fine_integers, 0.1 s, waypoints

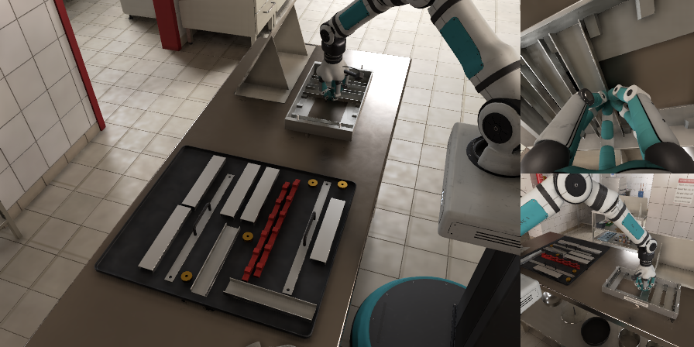R 540 -418 24, -1 -11 -99, 95 31 -5, 3, tips 0 -8 146, 12 -3 145, 8 9 146, -5 7 147, -10 -3 147. Base. Camera 278 907 933, 27 -67 -69, -94 -34 -4
53952,-41830,2407,18039,24969,-1534,326,0,-779,14608,1207,-285,14511,807,946,14556,-487,716,14652,-962,-267,14731,0,0,0

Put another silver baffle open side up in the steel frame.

53950,-41824,2441,18021,24909,-1485,2280,0,-2024,14655,1758,-606,14626,1043,1484,14639,-1070,1544,14659,-1701,-579,14620,-3,41,-5
